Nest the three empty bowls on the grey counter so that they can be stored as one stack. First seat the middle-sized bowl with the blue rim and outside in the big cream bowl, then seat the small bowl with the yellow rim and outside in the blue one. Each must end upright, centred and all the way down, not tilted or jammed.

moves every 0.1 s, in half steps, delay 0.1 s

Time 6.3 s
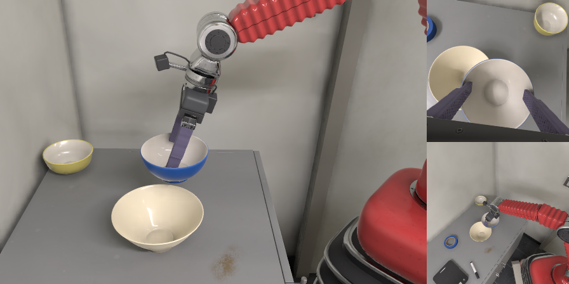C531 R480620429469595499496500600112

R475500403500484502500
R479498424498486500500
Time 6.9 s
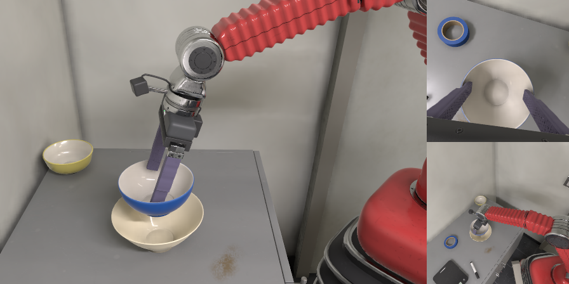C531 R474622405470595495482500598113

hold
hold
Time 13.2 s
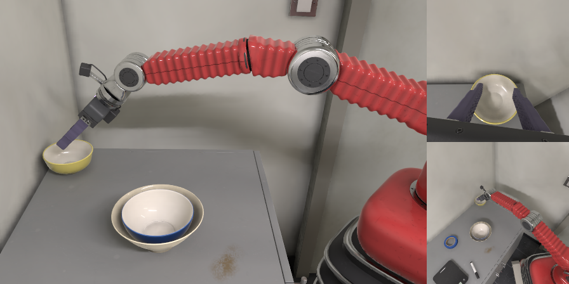C531 R407637473431572510514500599066

R488550500
R492546500
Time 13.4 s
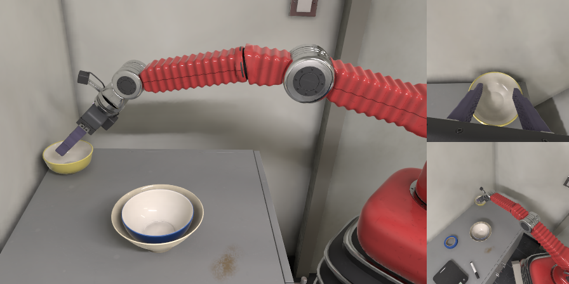C531 R405642473432572510515500599066

R496534501500500502540
R500522500500500502540
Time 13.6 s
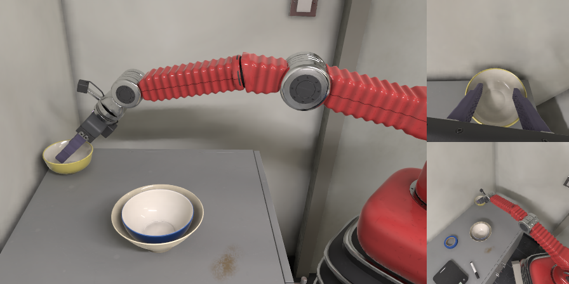C531 R405646473432572510515500599066

R502514500500500500540
R500502500500500500540
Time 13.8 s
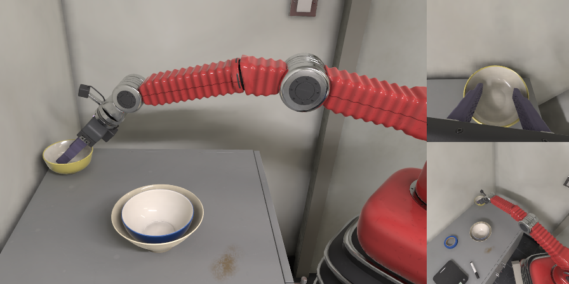C531 R404650473431572510515500599066

R500498500500500500540
R500496500500500500539
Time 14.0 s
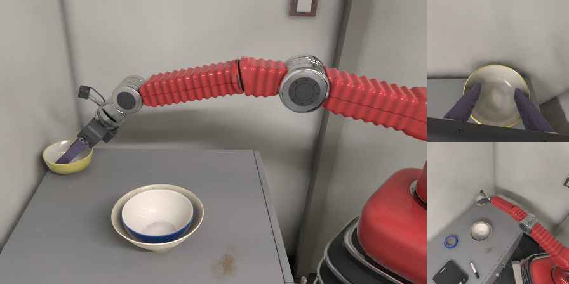C531 R404650473431572510515500599077

hold
hold
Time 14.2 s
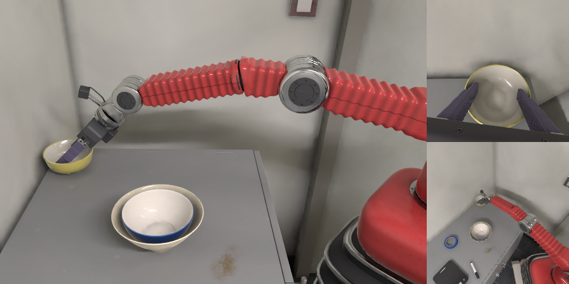C531 R404650473431572510515500599085

hold
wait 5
R502482498
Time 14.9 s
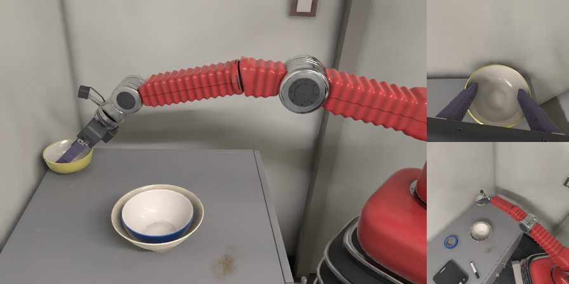C531 R404650473431572510515500599087

R503466496
R505442495
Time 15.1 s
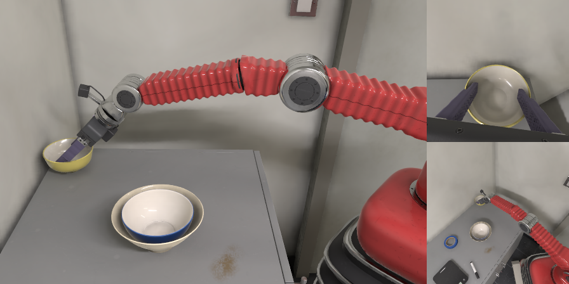C531 R404648473431572510515500599087

R507426493
R513410488
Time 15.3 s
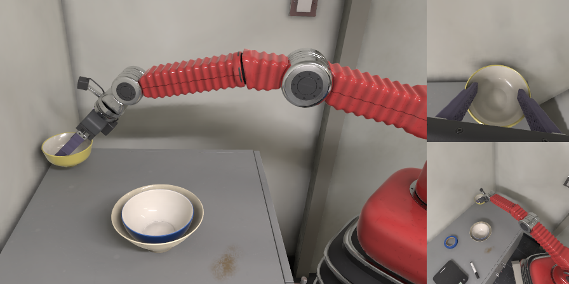C531 R405642473431572510515500599087

R518414479
R534424464
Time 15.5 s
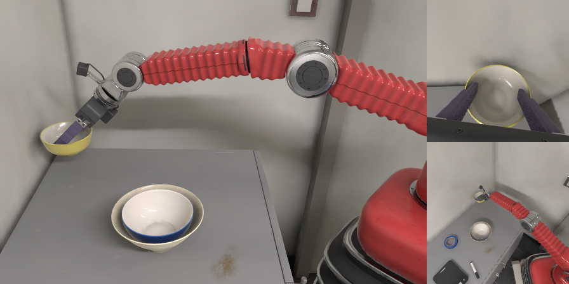C531 R406633471431572510515500599087

R549442449500498500500
R562464435
